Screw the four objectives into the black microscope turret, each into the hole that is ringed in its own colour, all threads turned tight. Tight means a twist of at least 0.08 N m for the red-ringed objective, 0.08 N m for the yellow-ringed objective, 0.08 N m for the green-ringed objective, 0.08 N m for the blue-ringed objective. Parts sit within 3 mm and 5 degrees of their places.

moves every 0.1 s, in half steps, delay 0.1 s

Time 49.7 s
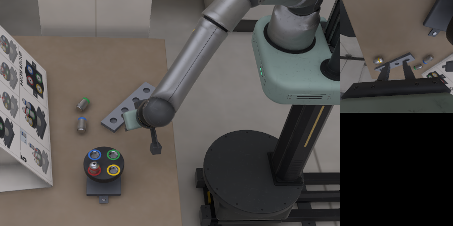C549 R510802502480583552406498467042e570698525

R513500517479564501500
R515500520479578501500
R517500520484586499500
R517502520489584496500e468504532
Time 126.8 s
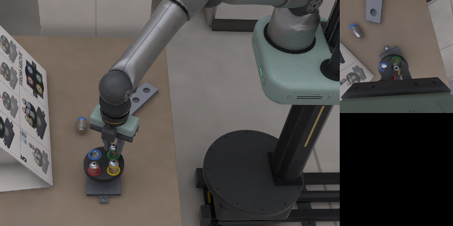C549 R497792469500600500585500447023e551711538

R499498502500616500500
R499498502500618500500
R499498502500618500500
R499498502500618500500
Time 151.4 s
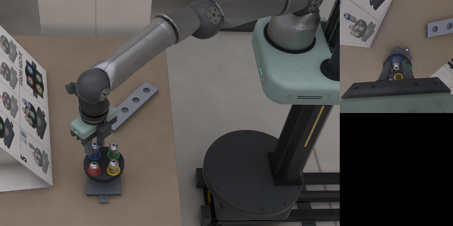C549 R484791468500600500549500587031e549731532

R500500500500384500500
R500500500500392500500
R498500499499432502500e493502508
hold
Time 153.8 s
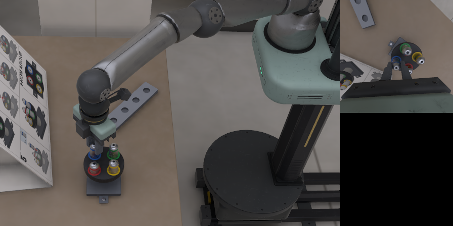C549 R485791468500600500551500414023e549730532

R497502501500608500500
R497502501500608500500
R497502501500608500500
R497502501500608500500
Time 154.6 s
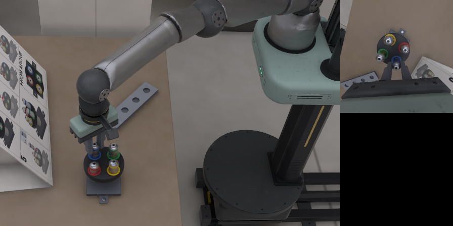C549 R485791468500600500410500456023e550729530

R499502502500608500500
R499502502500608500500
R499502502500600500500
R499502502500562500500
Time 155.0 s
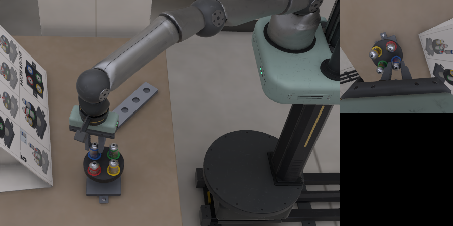C549 R484791468500600500407500536023e550728530

hold
hold
hold
R499502502502472501510
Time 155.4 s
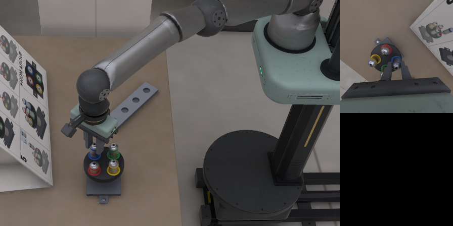C549 R484791468500600500415500553023e551728530

R499502502502442501508
R500502500500414500500
R500500500500392500500
R499498502500384500500
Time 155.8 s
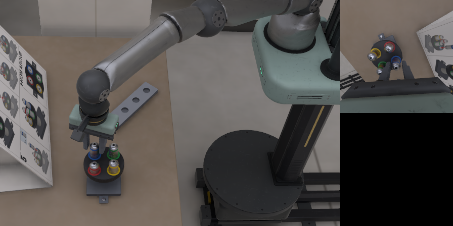C549 R484791468500600500400500505031e550728530

R500500500501384498500
R500500500500382500500
R501502498500382500500
R499498502500382500500
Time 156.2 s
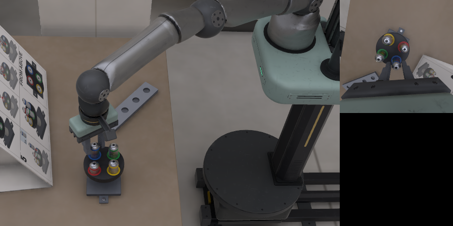C549 R484791468500600500434500425031e550729531

R500502500500384500500
R500498500500384500500e494506506
R502498501500384500500
R500502500500384500500
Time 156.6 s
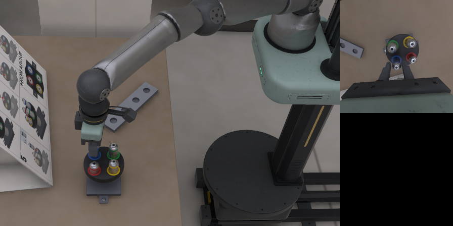C549 R484791468500600500516500401031e549729532

R500500500500384500500
R500500500500382500500
R500500500500382500500
R500500500502384501500
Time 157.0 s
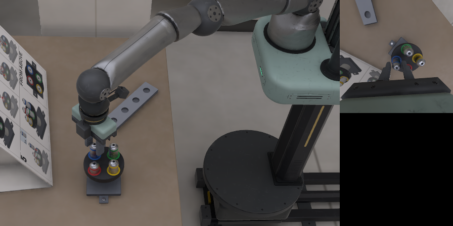C549 R484791468500600499587500451031e549730532

R500502500502384501500
R500502500500382500500
R499500502498382499500
R500498500500384500500
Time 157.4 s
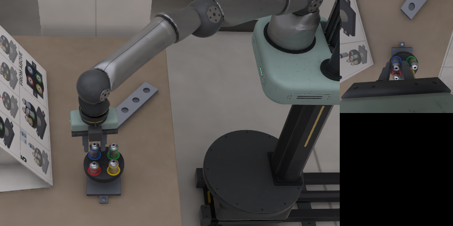C549 R484791468500600500593500537031e548731532

R500498500500384500500
R501500498500384500500e498508506
R498500499500382500500
R500500500500382500500
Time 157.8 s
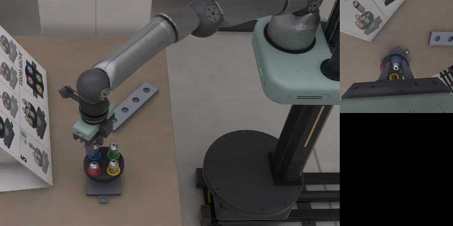C549 R484791468500600500530500595031e548732532

R501502498500392500500
R499500502500434500500
R501502498500476500500
hold
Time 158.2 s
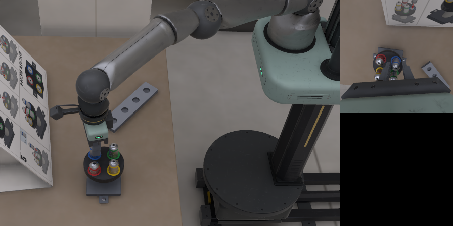C549 R484791468500600500467500595031e548732532

R500500500
hold
R500498500500506500485
R500500500500528500500
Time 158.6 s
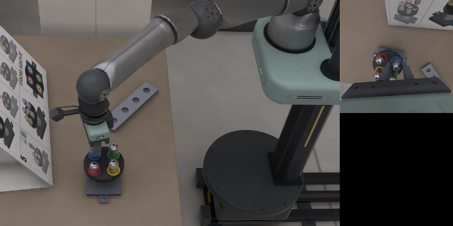C549 R484791468500600500467500595031e548732532

R500500500500554500500
R499500502500584500500
R499500502499606502500
R499500502499616502492
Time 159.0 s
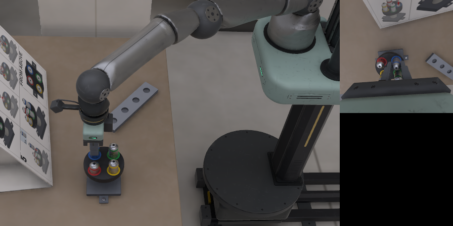C549 R484791468500600500517500599023e548731533

R499500502500618500500
R499500502500616500500e499504497
R499500502500616500500
R499500502500618500500
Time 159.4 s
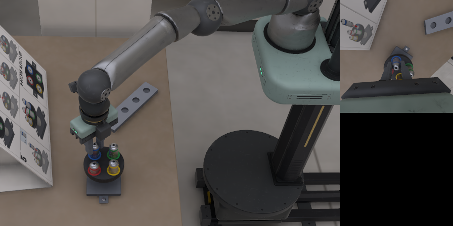C549 R484791468500600500587500549023e548731533

R499500502500616500500
R499500502500616500500
R499500502500618500500
R499500502500618500500
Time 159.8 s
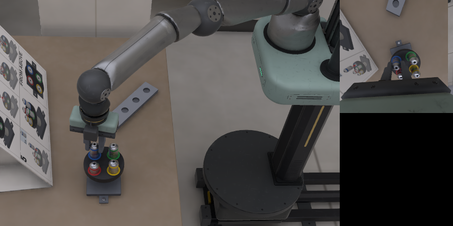C549 R485791468500600500593500463023e549730532

R499500502500616500500
R499500502500616500500e497504497
R499500502500618500500
R499500502500618500500
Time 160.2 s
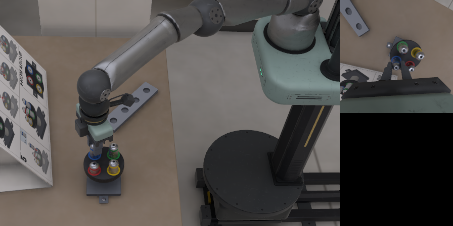C549 R485791468500600500530500405023e549730532

R499500502500616500500
R499500502500616500500
R499500502500618500500
R499500502500618500500
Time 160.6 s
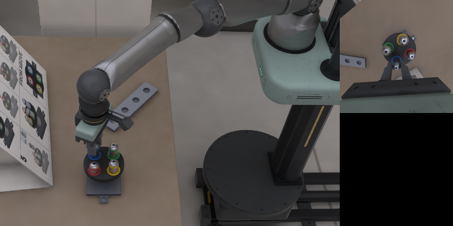C549 R485791468500600500444500417023e550729531

R499500502500616500500
R499500502500616500500
R499500502500618500500
R499500502500618500500e497498503
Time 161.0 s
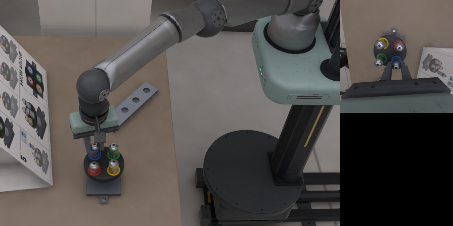C549 R485791468500600500400500491023e551728530

R499500502500608500500
R499500502500568500500
hold
hold
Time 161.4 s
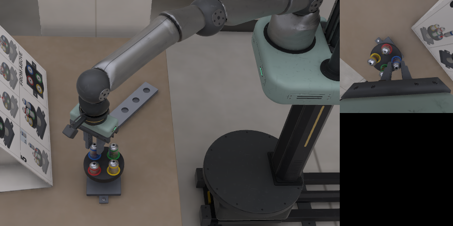C549 R484791468500600499415500552023e550728530

hold
R499500502500472500510
R499500502500442500508
R500500500500414500500
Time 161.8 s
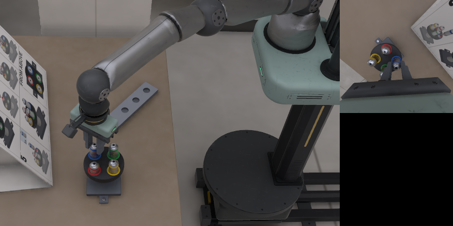C549 R484791468500600499408500540033e550728531

R501500498500392500500
R500500500500384500500
R500500500500384500500
R500500500500382500500
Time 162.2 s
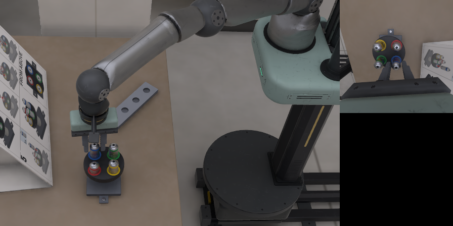C549 R484791468500600500408500461031e550729530

R500500500500382500500
R499500502500382500500
R500500500500384500500
R500500500500384500500
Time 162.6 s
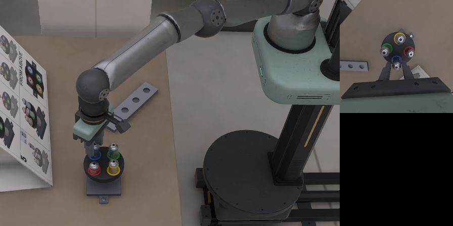C549 R484791468500600500473500404031e550730531

R500500500500384500500
R500500500500384500500e494506506
R500500500500382500500
R500500500500382500500
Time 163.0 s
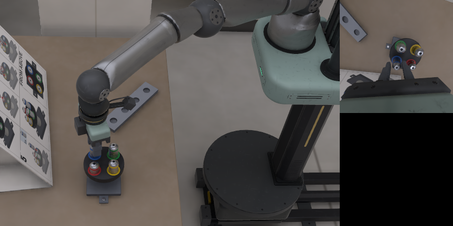C549 R484791468500600500558500418031e549730532

R500500500500384500500
R500500500500384500500
R500500500500384500500
R500500500500384500500
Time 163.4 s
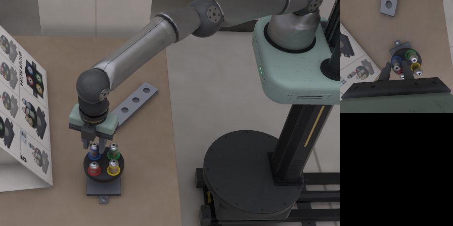C549 R484791468500600500600500494031e549731532

R500500500499382502500
R500500500499382502500
R500498500500382500500
R501500498500384500500e496510499
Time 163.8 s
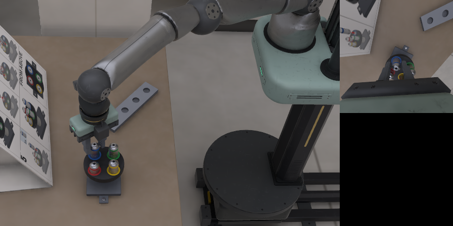C549 R484791469500600500567501574031e548730533

R500500500500384500500
R500500500500382500500
R501500498500390500500
R500502500500434500500
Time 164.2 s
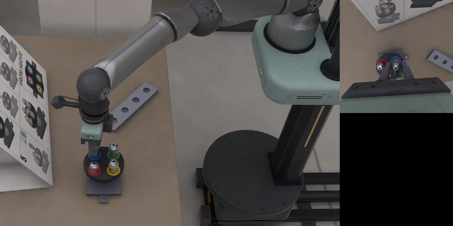C549 R484791468500600500485500599031e548732533

R499500502500478500500
R500500500
hold
R500500500500504500484
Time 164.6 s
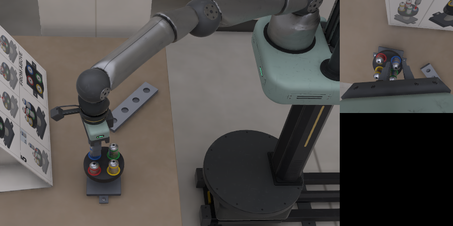C549 R484791468500600500466500594031e548732533

R500500500500528500500
R500500500500556500500
R499500502500584500500
R499500502502606501500
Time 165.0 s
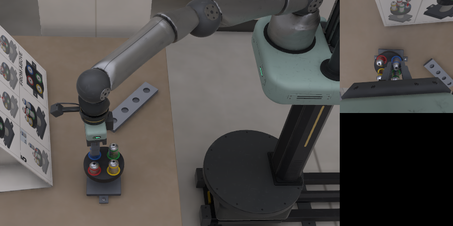C549 R484791468500600499496501600023e548731533

R500500500502616501500
R500500500500616500500e499504497
R500500500500616500500
R499500502500618500500
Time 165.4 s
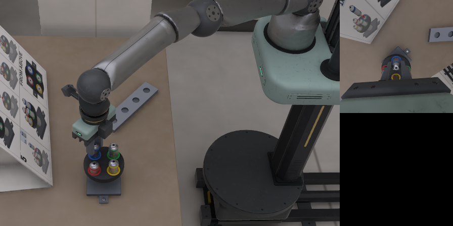C549 R484791468500600500573500568023e548731533

R500500500501618498500
R500500500501616498500
R500500500500616500500
R500500500500618500500
